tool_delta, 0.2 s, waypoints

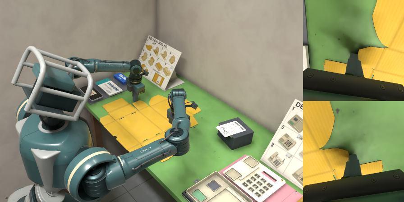R 123 972 1124, 4 100 -6, 60 -8 -80, 0. L -92 973 1411, -5 100 6, 60 8 -80, 0. Base. Camera 1816, 0 57 82, 100 0 0

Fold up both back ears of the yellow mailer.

R509516496501500500501 L511524493499500500500 B500500500
